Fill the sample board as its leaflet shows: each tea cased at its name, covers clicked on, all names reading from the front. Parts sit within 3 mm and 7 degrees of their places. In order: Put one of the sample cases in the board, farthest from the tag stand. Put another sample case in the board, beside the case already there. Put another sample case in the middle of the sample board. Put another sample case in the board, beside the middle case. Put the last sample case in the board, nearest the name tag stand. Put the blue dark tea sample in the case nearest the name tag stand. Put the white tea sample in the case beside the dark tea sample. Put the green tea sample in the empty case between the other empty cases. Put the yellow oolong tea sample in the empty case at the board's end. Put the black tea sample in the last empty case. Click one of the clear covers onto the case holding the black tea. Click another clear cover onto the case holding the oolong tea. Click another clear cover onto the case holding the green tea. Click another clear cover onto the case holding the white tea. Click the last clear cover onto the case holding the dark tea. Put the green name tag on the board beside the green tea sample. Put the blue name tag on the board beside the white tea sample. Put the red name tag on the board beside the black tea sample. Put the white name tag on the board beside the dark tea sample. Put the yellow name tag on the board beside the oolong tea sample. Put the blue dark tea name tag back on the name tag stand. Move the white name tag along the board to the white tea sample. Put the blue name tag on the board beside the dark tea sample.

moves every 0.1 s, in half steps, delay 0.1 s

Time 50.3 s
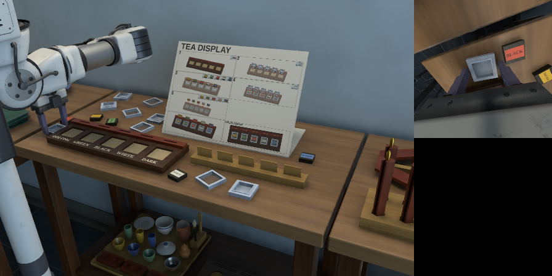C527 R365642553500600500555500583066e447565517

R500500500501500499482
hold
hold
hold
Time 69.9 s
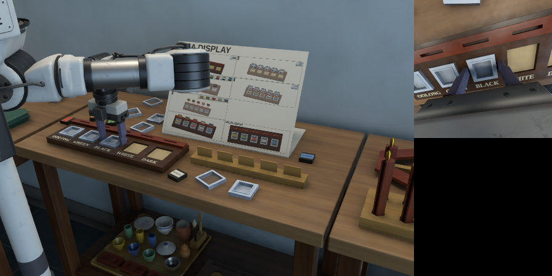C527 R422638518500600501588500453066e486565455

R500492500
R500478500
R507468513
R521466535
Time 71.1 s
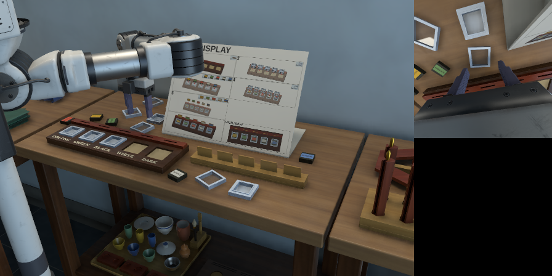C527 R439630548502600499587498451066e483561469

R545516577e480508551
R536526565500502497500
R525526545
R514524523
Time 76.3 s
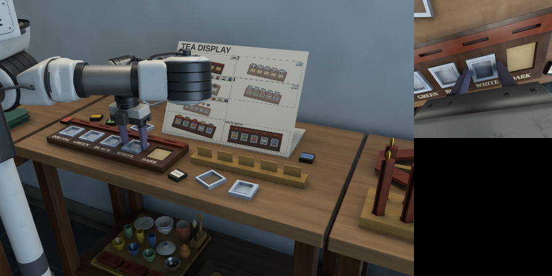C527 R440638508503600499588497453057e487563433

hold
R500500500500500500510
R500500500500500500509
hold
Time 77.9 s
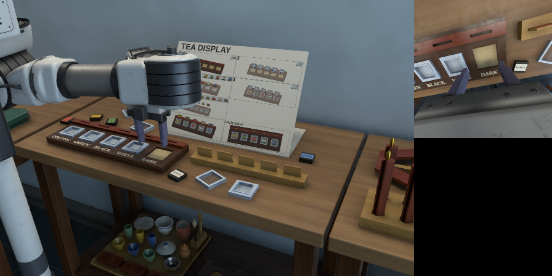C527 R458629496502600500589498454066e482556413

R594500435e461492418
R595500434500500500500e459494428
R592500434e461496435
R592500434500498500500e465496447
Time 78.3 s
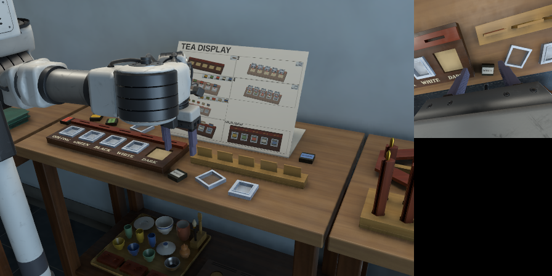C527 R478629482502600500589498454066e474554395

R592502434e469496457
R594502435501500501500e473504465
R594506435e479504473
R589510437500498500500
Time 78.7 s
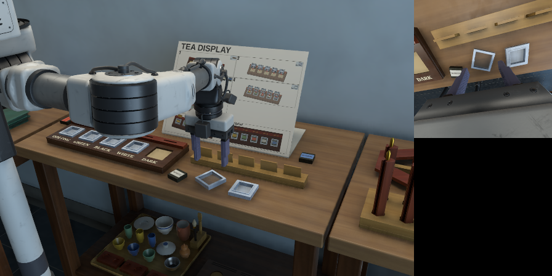C527 R498629468500600500589500454066e467554385

R578520442
R562526455
R538528473500500500500
R517522489
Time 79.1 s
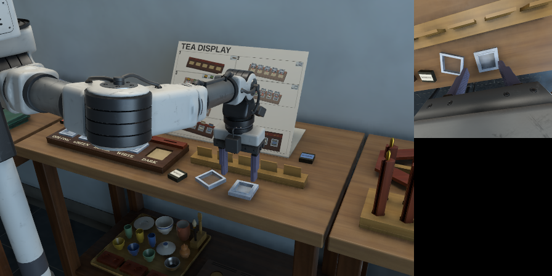C527 R513633458500600500589500455066e465557382

R506514497
hold
R500500500
hold
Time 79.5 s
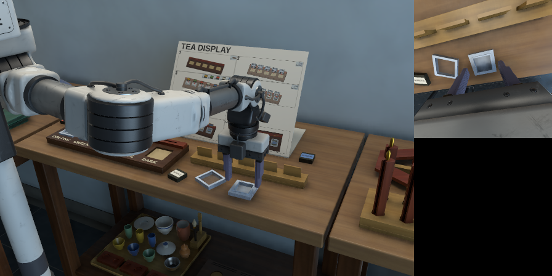C527 R515636456500600500590500455066e465560382

R500502500
R501514501
R503524503499500499500e510506507
R501526504e507506507
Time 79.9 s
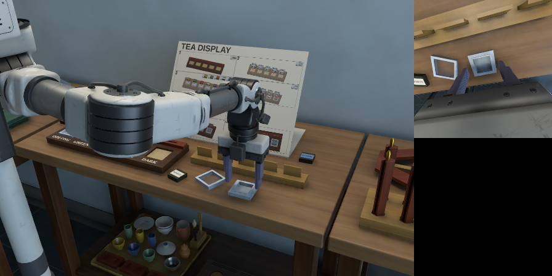C527 R515638456500600500589500455066e465560382

R500522503
hold
R500504500
R500500500
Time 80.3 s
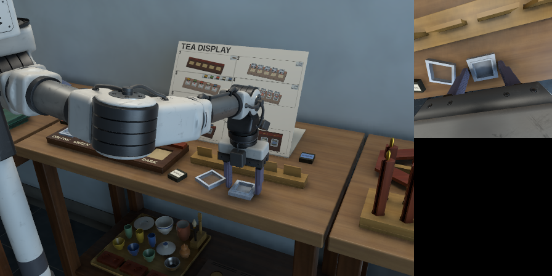C527 R515642457501600500589499455066e466562383

hold
R500500500500500500482
hold
hold
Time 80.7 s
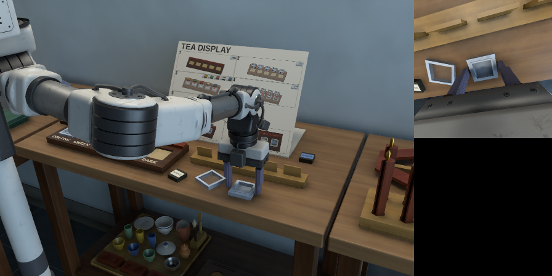C527 R515642457501600500589499455066e466562383

hold
hold
hold
R500496500
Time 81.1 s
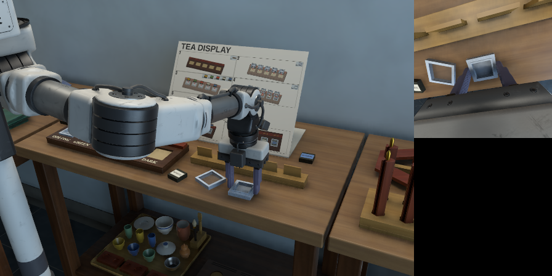C527 R515642457501600500589499455057e466562383

R500486500
R499472501
R484454510
R466446522e499466501
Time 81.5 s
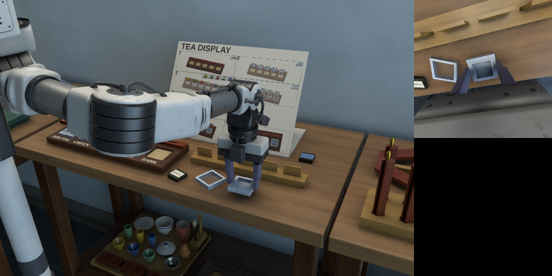C527 R515639457501600500589499455057e466560383

R445454541e501466504
R428468555
R419480563501502501500
R416492563e518496524
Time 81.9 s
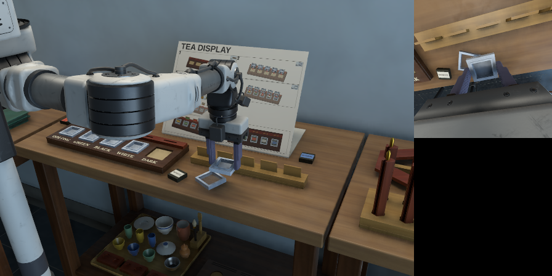C527 R504629465501600500589499455057e466554384

R416498563e522492531
R416500563
R416500563500502500500
R419500563
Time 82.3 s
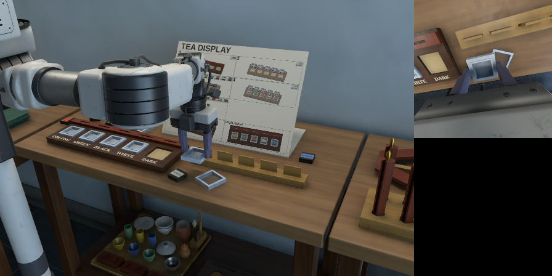C527 R484628480501600500589499454057e470553390

R419504563e535506558
R418506562e535506567
R425512555501502501500e531510568
R440516545
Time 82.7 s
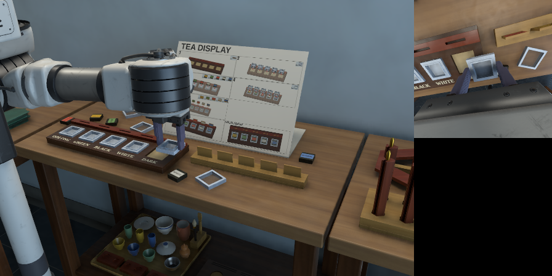C527 R466629493501600500589499454057e478554403

R462518529
R480516514
R493508504
R499502501
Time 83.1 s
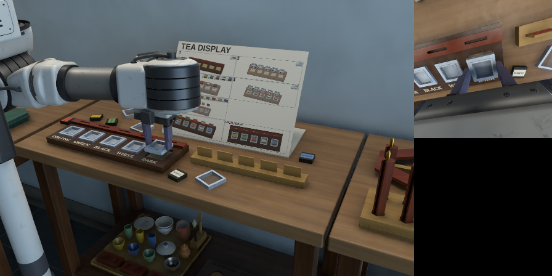C527 R459633498501600500588500453057e482557411

hold
hold
R500508500
R500516500
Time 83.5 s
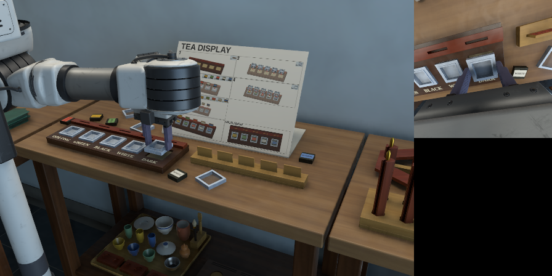C527 R459633498501600501588500453057e482558412

R500518500
R500514500
R500512500
R500512500
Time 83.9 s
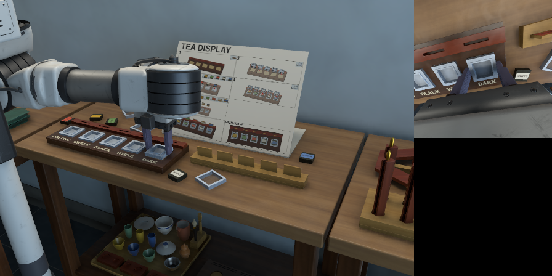C527 R459637498500600501588500453057e482560412

hold
hold
R500502500500500500510
R500502500500500500509
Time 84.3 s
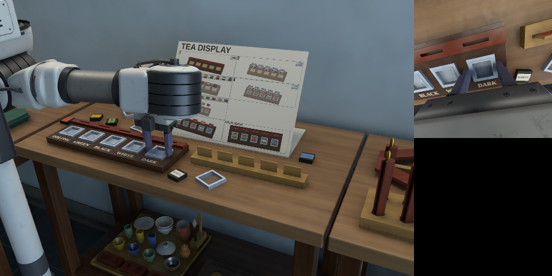C527 R459638498500600500588500453057e482560412

hold
hold
hold
R500500500
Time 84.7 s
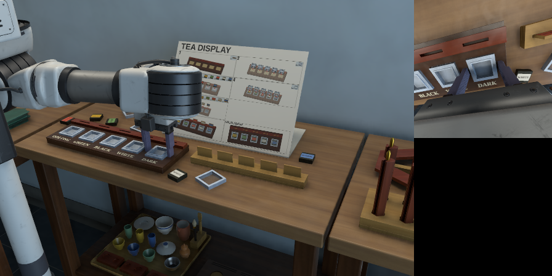C527 R459638498500600500588500453066e482560412

R500496500
R500480500
R506464500500502500500
R530456493500514500500
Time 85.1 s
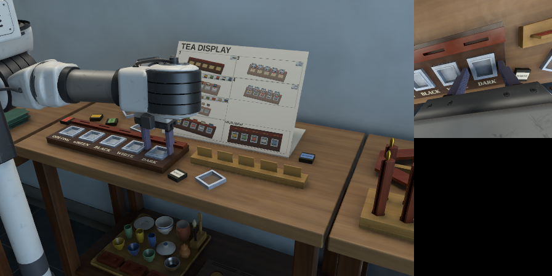C527 R459635498500600500588500453066e482560412

R558456488500528500500e487472470
R585466483500536500500e486476469
R599476484500540500500e487486473
R603488482500542500500e490496482
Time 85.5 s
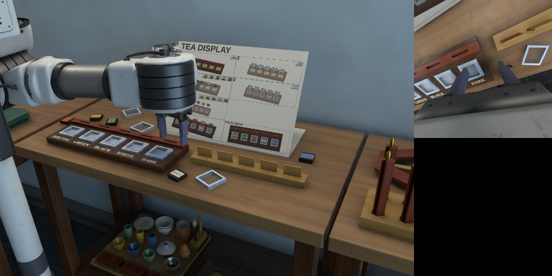C527 R473627496500600500576500435066e480555407

R606494482500542500500e493498484
R606496479500542500500e496500490
R605496478500542500500e499504496
R605498478499542499500e501504501
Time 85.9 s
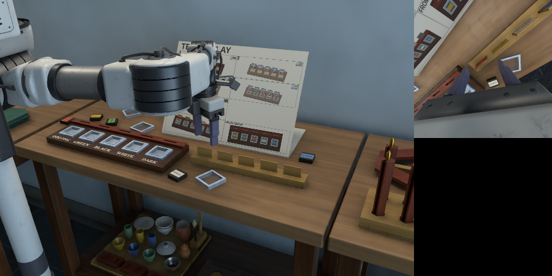C527 R495625492500600500552500415066e478554403

R606502479499542499500e506506511
R605506481500540497500e507504516
R606506482500540497500e510510521
R606504482500542500500e513508530
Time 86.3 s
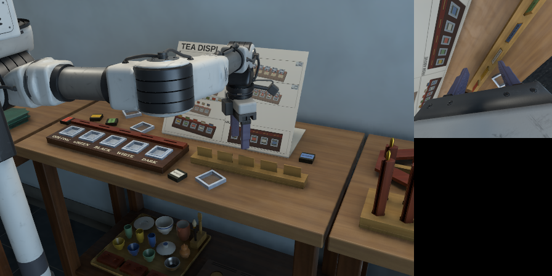C527 R515625488500600500528500404066e479555405

R605504481500542500500
R605502484499542499500
R605502489500542497500
R602516501500544497500
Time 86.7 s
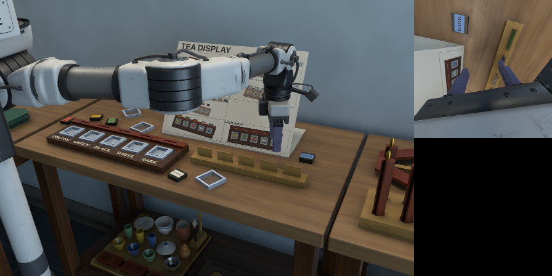C527 R538626484500600500497500400066e482558413

R593532515499544499500e519522591
R572542530499538499500
R552542538500530497500
R532534533500520497500
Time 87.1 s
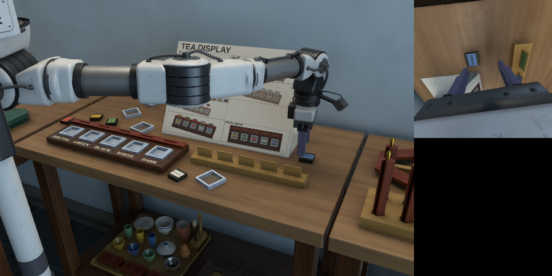C527 R559632488499600500464500407066e486563431

R517520523499512499500
R507508513
hold
hold
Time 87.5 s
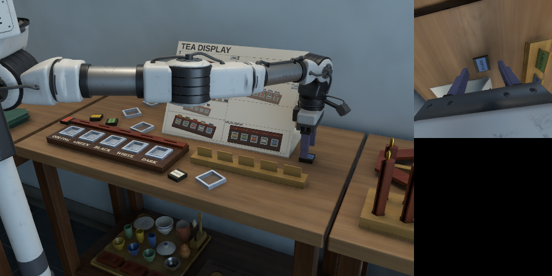C527 R562636492500600500456500410066e487567442

hold
R501512501501500499480
R501522501
R501522501500498500500
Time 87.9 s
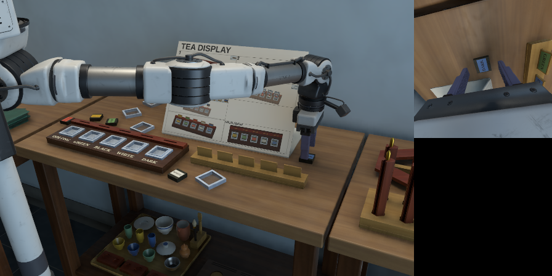C527 R562638492501600501456501410066e487567442

R501516501
R500512500
hold
R500502500
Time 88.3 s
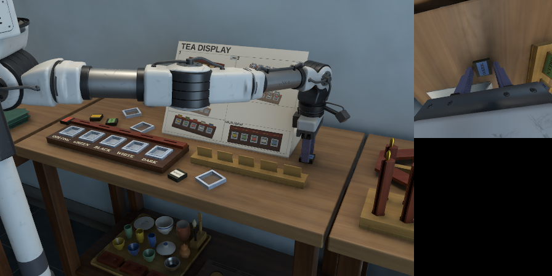C527 R562641492500600500457501410046e487569443

hold
hold
R500500500500500500481
hold
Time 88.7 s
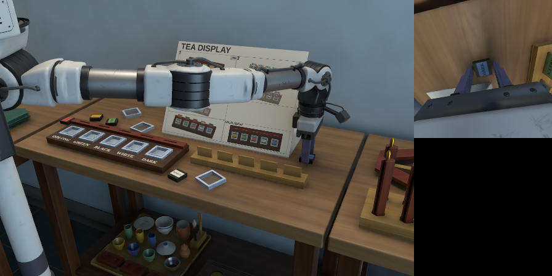C527 R562641492500600500457501410046e487570443

hold
hold
hold
hold
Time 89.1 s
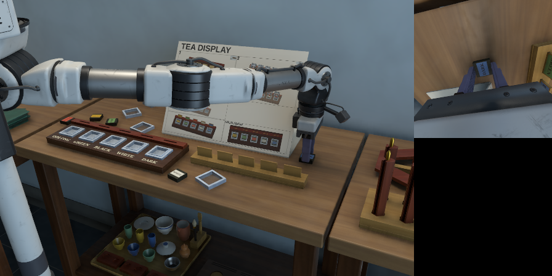C527 R562641492500600500457501410036e487570443

R500498500
R500488500
R499472499
R486452483
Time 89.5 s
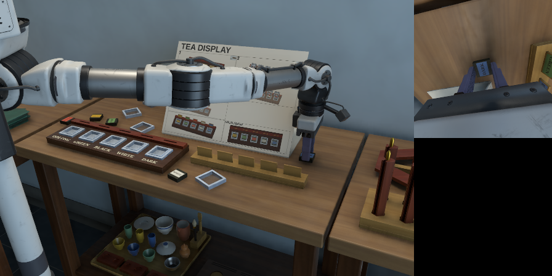C527 R562639492501600500457501410036e487569443

R468440467500502500500
R439444470
R414454484501502501500
R398464499
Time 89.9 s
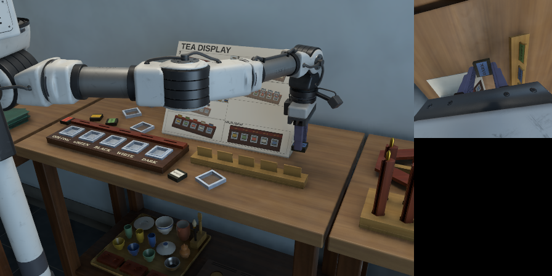C527 R553628487502600500456501410036e486563428

R394472509500502503500
R394480515e483468449
R392488516e485466459
R390494516e485480462
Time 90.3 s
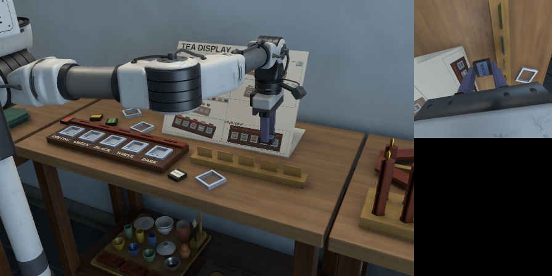C527 R531622488501600500455501410036e482558413

R391502515500502503500e487490470
R391502515
R390504516
R391500518
